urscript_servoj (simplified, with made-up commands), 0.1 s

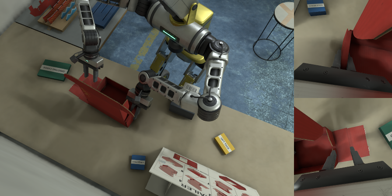R joints 120 47 -111 110 -88 67 -128, 487 -167 90, 38 12 -92, 20 -98 -4, 44. L joints 100 31 -104 119 -126 87 -76, 475 104 26, 63 13 -77, 20 -98 -1, 13. Torso joints 227. Base. Camera 696 412 990, -31 -30 -90, -68 73 -1
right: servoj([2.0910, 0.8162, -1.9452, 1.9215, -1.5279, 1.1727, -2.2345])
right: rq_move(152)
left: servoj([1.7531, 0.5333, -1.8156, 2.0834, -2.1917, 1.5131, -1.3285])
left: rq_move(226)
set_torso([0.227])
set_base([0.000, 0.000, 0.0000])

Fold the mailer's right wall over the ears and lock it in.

right: servoj([2.0519, 0.8226, -1.9307, 1.7531, -1.3579, 1.2740, -2.4478])
right: rq_move(147)
left: servoj([1.7373, 0.5311, -1.8298, 2.0753, -2.2164, 1.4974, -1.3198])
left: rq_move(255)
set_base([0.000, 0.000, 0.0001])
